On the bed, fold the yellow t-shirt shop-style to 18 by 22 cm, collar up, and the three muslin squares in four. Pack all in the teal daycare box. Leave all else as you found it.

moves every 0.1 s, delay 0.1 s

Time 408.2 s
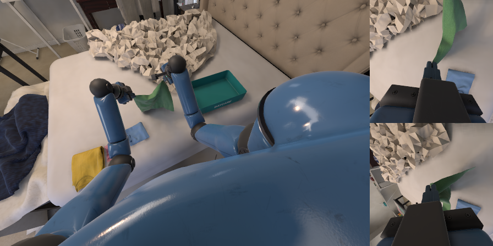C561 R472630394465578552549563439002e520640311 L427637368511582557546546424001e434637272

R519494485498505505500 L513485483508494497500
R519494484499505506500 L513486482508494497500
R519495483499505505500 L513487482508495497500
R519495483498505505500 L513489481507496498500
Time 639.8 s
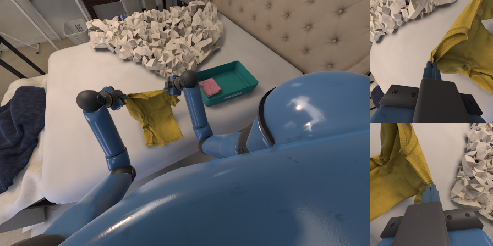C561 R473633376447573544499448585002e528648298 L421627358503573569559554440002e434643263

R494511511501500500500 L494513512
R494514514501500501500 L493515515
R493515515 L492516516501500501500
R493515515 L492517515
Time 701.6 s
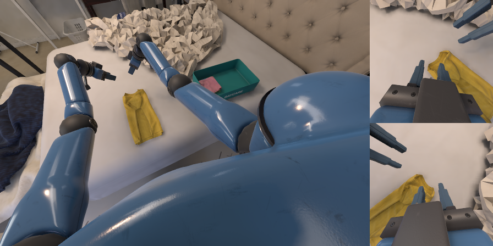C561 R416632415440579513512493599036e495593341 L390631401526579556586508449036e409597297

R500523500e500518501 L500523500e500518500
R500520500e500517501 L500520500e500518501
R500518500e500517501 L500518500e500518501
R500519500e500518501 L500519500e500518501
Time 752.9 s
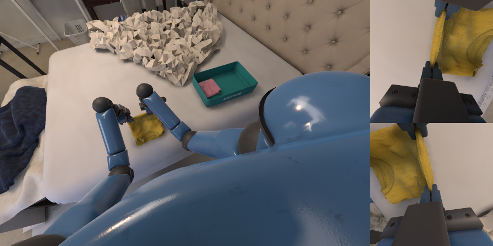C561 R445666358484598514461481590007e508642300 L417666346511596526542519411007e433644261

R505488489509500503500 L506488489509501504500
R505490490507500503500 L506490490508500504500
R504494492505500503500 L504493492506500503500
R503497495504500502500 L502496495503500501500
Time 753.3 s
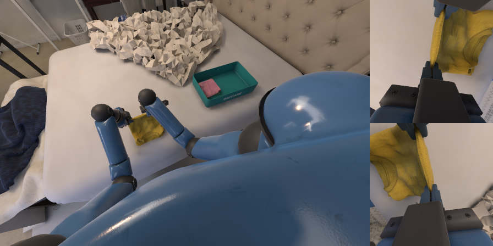C561 R447660353479594527462467586007e513646293 L419660341505592539540533414007e436648252

R501499498 L501500498501500500500
hold
hold
L500501500
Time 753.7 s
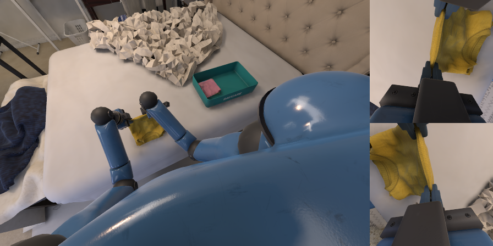C561 R448659352477593530462463585007e515647291 L420659339505591541539536416007e437649250

hold
hold
L500501499
hold
hold
L501501500
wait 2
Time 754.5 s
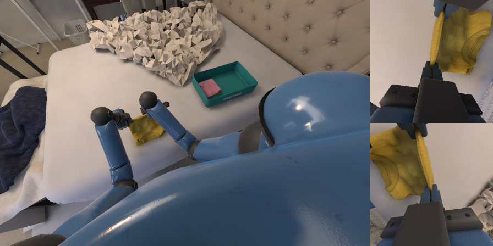C561 R448659352477593530462463585007e515647291 L420659339505591541539536415007e437649250

hold
R500499500 L500499500
R500495500e498492501 L500494500e500492501
R500488500e499484501 L500488500e500485501
R500481500e498479501 L500481500e500480501
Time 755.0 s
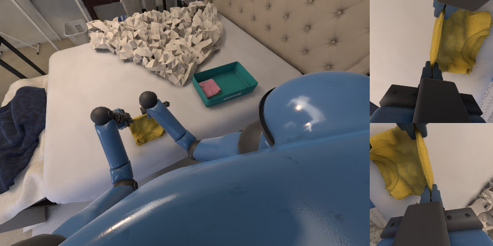C561 R448659352478593530462463585007e514647291 L420659339505591541539536415007e437649250

R501476499e497478503 L500476499e499478503
R500475500e496477503 L500475500e499478504
R500479500e497478502 L500479500e499479503
R500481500e498479501 L500481500e500479502
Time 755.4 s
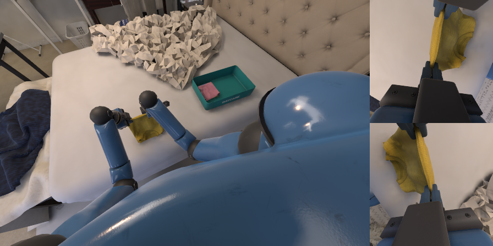C561 R448657352477593530462463585007e514646292 L420657339505591541539536415007e437648251

R500482500e498479501 L500481500e500479501
R500481500e498479501 L500481500e500479501
R500481500e498479501 L500481500e500479502
R500481500e498479501 L500481500e500479502
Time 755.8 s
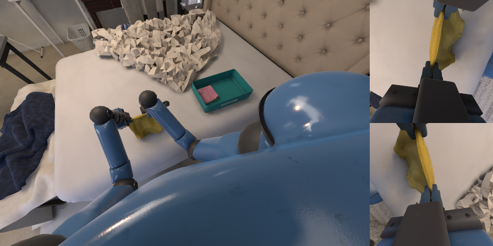C561 R448657352477593530462463585007e514646292 L420657339505591541539536415007e437648250

R500481500e498479501 L500481500e500479502
R500481500e498479501 L500482500e500479501
R500484500e500479500 L500484500e500480500
R500490500e501482499 L500489500e501482499
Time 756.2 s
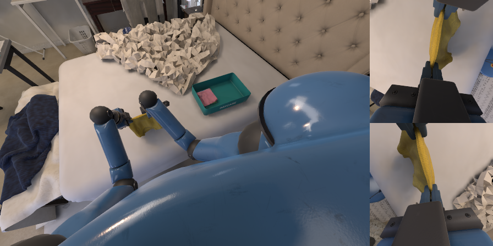C561 R448657352477593530462463585007e514646292 L420657339505591541539536415007e437648250

R501496499
hold
R500501500
hold
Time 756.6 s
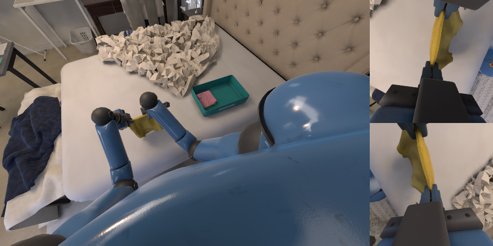C561 R448659352477593530462463585007e515647291 L420659339505591541539536415007e437649250

hold
hold
hold
hold
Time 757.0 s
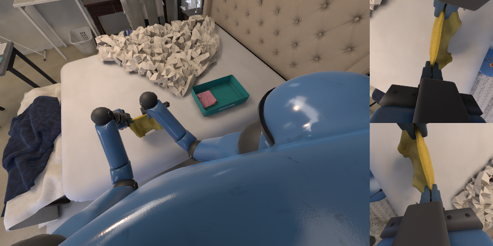C561 R448659352477593530462463585007e515647291 L420659339505591541539536415007e437649250

hold
hold
hold
hold
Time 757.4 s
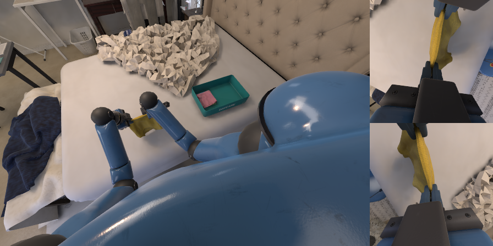C561 R448659352477593530462463585007e515647291 L420659339505591541539536415007e437649250

hold
hold
hold
hold
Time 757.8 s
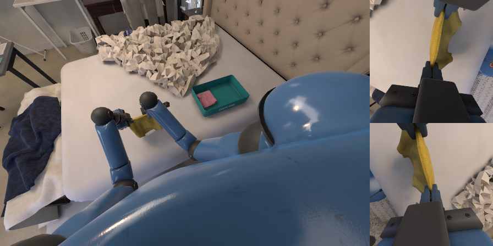C561 R448659352477593530462463585007e515647291 L420659339505591541539536415007e437649250

hold
hold
hold
hold
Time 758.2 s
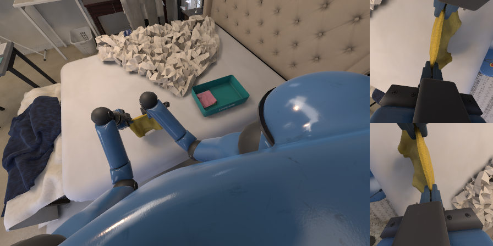C561 R448659352477593530462463585007e515647291 L420659339505591541539536415007e437649250

hold
hold
hold
B499499500
B498494500
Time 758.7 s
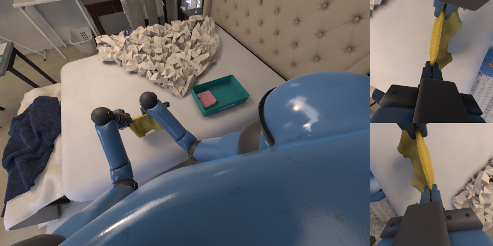C561 R448659352477593530462463585007e515647291 L420659339505591541539536415007e437649250

B496486500
L502500500 B493478500
B490471499
B488465499
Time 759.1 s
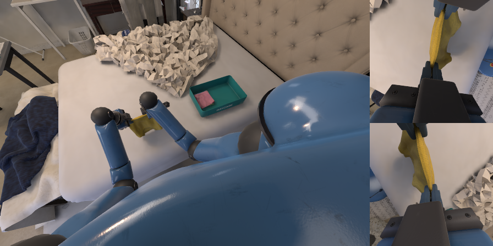C561 R448659352478593530462463585007e514647291 L421659339505591541539536415007e436649249

B486460500
B485456500
B484453499
B483450499
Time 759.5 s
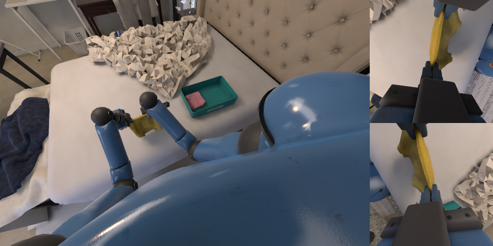C561 R448659352478593530462463585007e512647291 L420659339505591541539536415007e434649249

B483449499
B483448499
B483449499
B483451500
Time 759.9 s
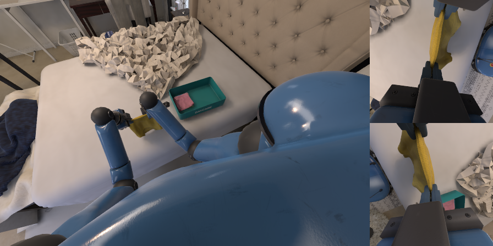C561 R448659352477593530462463585007e511647291 L420659339505591541539536415007e434649249

B484455500
B486459500
B488464499
B490470499
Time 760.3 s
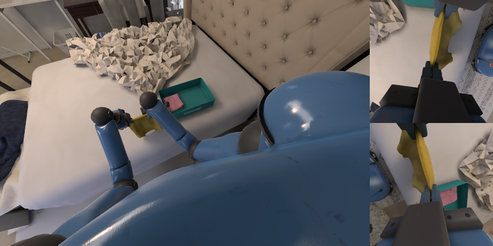C561 R448659352477593530462463585007e512647291 L420659339504591541539536415007e434649249

B492477499
B495484500
B497491500
hold
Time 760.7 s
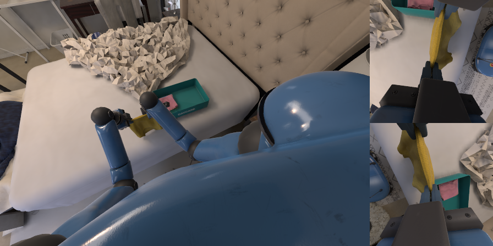C561 R447659352477593530462463585007e513647291 L420659339504591541539536415007e435649249

hold
hold
hold
hold
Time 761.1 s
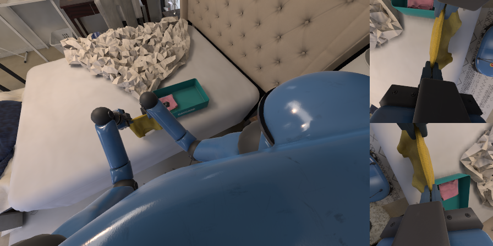C561 R448659352478593530462463585007e515647291 L420659339505591541539536415007e437649250

hold
hold
hold
hold
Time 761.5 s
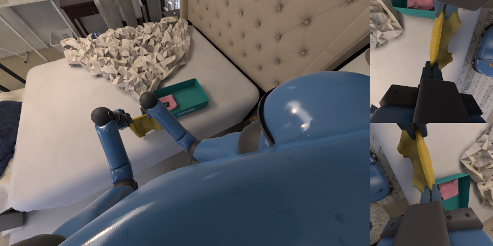C561 R448659352477593530462463585007e514647291 L420659339505591541539536415007e437649250

hold
hold
hold
hold
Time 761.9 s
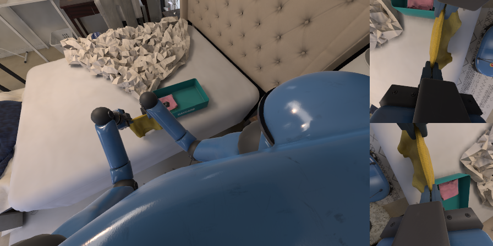C561 R448659352477593530462463585007e515647291 L420659339505591541539536415007e437649250

hold
hold
hold
hold
hold
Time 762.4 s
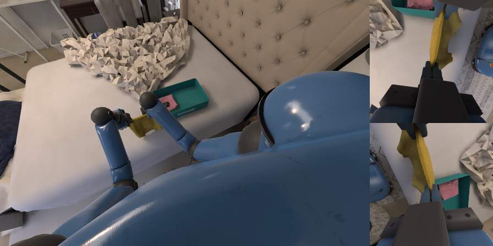C561 R448659352477593530462463585007e515647291 L420659339505591541539536415007e437649250

hold
R504501498 L504501498
R509501495501500500500 L508501496501500500500
R516501493502501499500 L515501493501501500500
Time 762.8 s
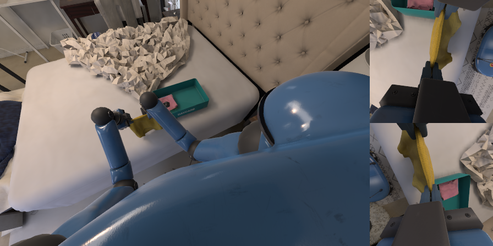C561 R448659352477593530462463585007e515647291 L421659339505591541539536415007e437649249

R521501492 L521501492502501500500
R524501494502501499500 L524501495502501500500
R524500497502501499500 L525501498
R525501502502501499500 L525501502501501500500
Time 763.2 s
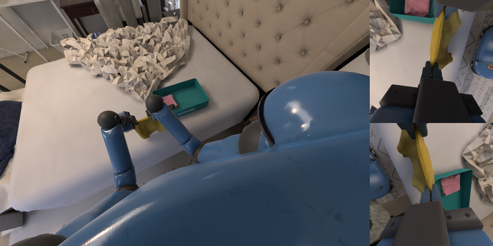C561 R457659349479592533463461584007e521650287 L429659336505590543538538416007e440650245

R526502506501501499500 L525501506502501500500
R526501509501501499500 L526501509
R527501510501501499500 L527501511501501500500
R528501512501501500500 L528501513
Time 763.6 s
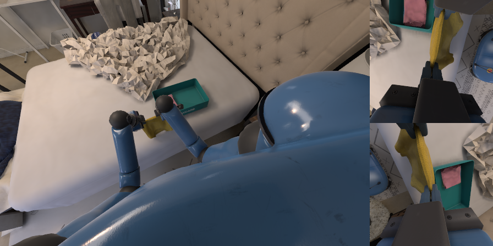C561 R468659351481592535463460584007e527651284 L440659338505589545538540416007e443651245

R529501514501501500500 L528501515
R529501516502501499500 L529500516501501500500
R529501517 L529501516
R528501517501501499500 L528501516
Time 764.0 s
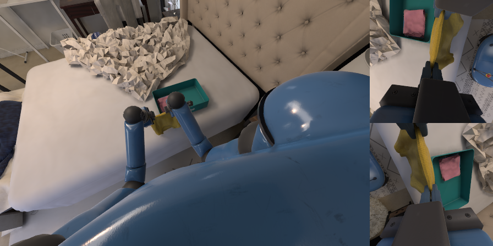C561 R481659357481591537464459584007e531652283 L453659345506589545536540416007e446649249

R528501516 L528501516501500500500
R528501516502501499500 L528500516502501500500
R528500515 L528500515
R527500514 L527500514
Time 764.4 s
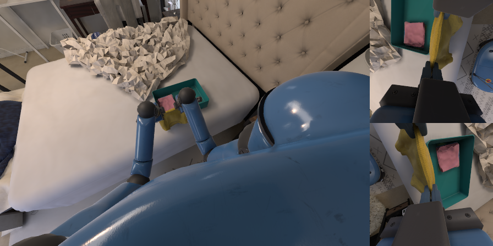C561 R493659364483591538465458584007e534652283 L465659352506588546536542416007e451647255

R527501513501501500500 L527501513501500499500
R527501513 L527501513
R527501513501501499500 L527500513502501500500
R527501513502501499500 L527501513
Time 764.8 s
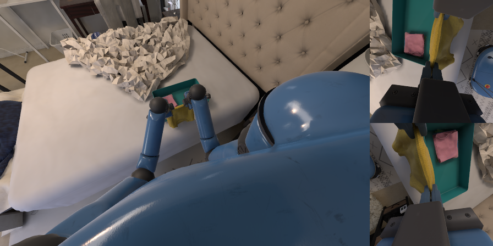C561 R505659370483590539465457584007e537652284 L477659358507588547536542417007e455644260

R527501513 L527501513
R527501513501500499500 L526500513
R527501514501501499500 L526501513501501500500
R527501514501501499500 L527501513
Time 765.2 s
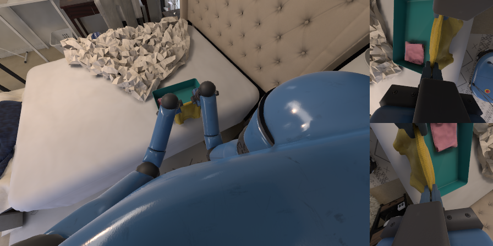C561 R517659376484590541465456583007e539652286 L489659364507587548535543417007e461640266

R526501513 L527500514
R526501513501501499500 L526500514501500500500
R526501514 L526501513
R524500513501500500500 L524501512501501500500
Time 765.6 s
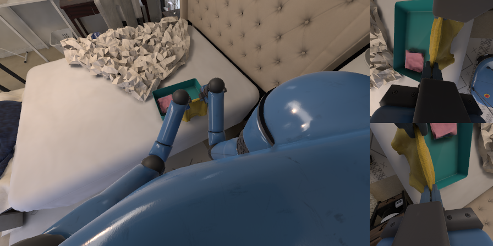C561 R529659382486590542466456583007e541651290 L501659370507587549534544417007e467635271

R521500511502500500500 L521500511
R515501507 L515500508
R510501504 L509500504501500499500
R504500502500501499500 L504500502
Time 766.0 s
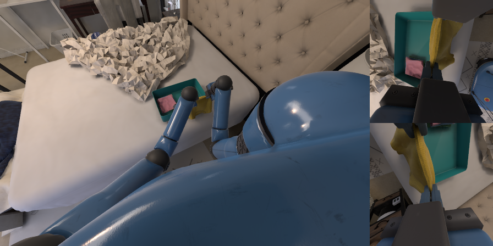C561 R538659386486589543466455582007e543651293 L510659374507587550534545417007e472630276

R501500501
hold
R500501500
hold
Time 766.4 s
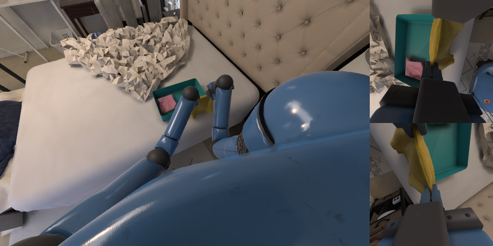C561 R539659387487589543466455583007e543650294 L511659375508586550534545417007e472630276

hold
hold
hold
hold
hold
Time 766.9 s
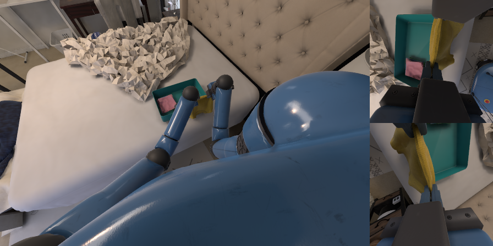C561 R539659387487589543466455583007e543650294 L511659375508586550534545417007e472630276

hold
R500502500 L500502500
R500507500e501506502 L500507500e501505501
R500513500e501512503 L500513499e501512501
R500515500e501514503 L500515500e501514501
R500509500e501508503 L500509500e501508501
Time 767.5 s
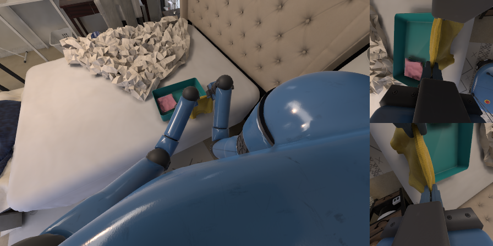C561 R539659387487589543466455583007e543650294 L511659375508586550534545417007e472630276

L500503500
hold
hold
hold
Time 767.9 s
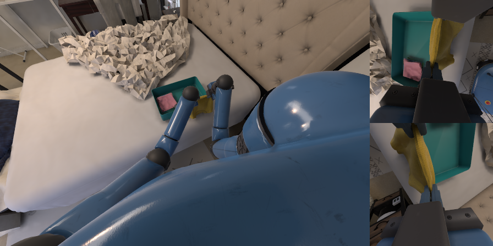C561 R539659387487589543466455583007e543650294 L511659375508586550534545417007e472630276

hold
hold
hold
hold
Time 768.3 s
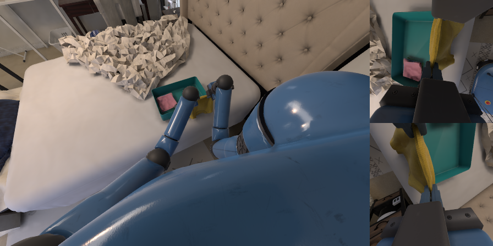C561 R539659387487589543466455583007e543650294 L511659375508586550534545417007e472630276

hold
hold
B503500500
B509500500
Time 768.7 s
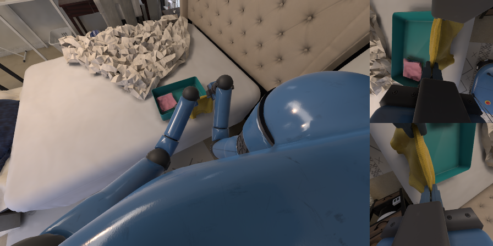C561 R539659387487589543466455583007e543650294 L511659375508586550534545417007e472630276

B517500500
B524499499
B529499499
B532500499
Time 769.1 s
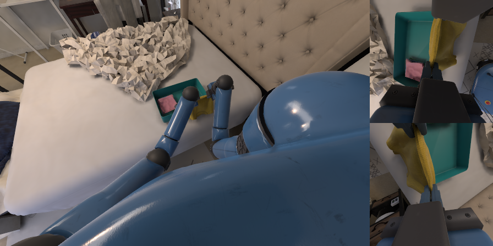C561 R539659387487589543466455582007e543650295 L511659375508586551534545418007e472630277

B532500500
B530499499
B526499499
B520500500
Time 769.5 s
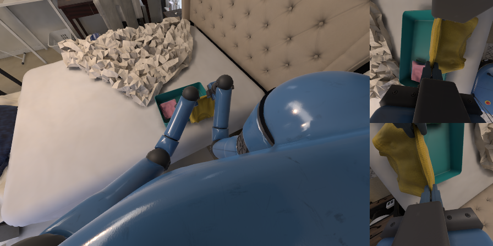C562 R539659387487589543466455583007e544650293 L511659375508586550534545417007e473630276

B512500500
hold
hold
R501499498501500501500
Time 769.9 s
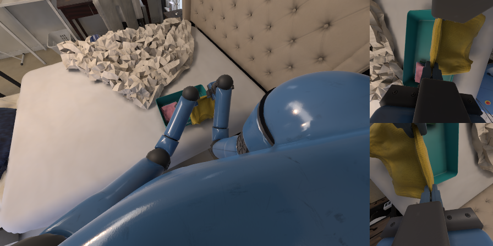C562 R540659386487589543466455583007e544650293 L511659375508586550534545417007e473630275

hold
R500502501
hold
hold
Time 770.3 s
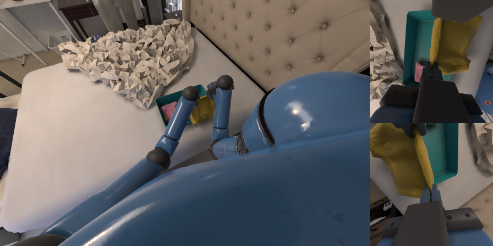C561 R539659387486589544466454582007e543650294 L511659375508586550534545418007e472630276

hold
hold
hold
hold
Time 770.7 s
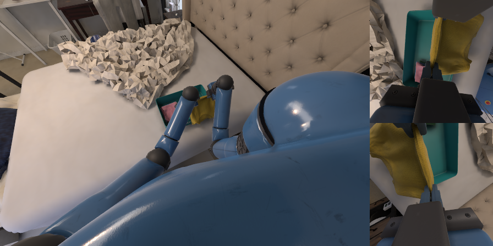C561 R539659387486589543466454582007e543650294 L511659375508586550534545417007e472630276

hold
hold
hold
hold
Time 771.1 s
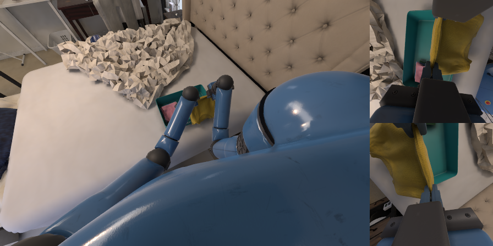C561 R539659387486589543466455582007e543650293 L511659375508586550534545417007e472630276

hold
R499502501 L499502501
R498504503 L498504503
R497507506 L497507506
